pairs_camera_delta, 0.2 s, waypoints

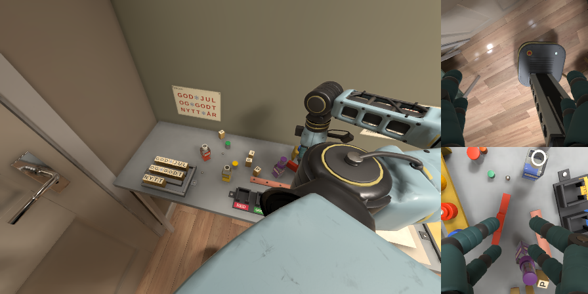R 297 38 569, 18 72 67, -51 65 -56, 32, tips 19 -24 131, 19 24 131, -19 24 131, -19 -24 131. L -346 266 162, 0 64 77, 70 -55 46, 112, tips 19 66 131, 19 -66 131, -19 -66 131, -19 66 131. Base. Head -46 50. Camera 593, 0 -64 -77

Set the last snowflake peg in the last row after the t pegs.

R: position x=+7 y=+2 z=+5 rotation rx=+0.6 ry=-0.8 rz=-2.0 grip=+1 thumb thumb_x=+0 thumb_y=+0 thumb_z=+0 middle middle_x=+0 middle_y=+1 middle_z=+0 ring ring_x=+0 ring_y=+1 ring_z=+0 | L: position x=+0 y=+0 z=+0 rotation rx=+0.0 ry=+0.1 rz=-0.1 | base forward=+0 left=+0 turn_left=+0.0
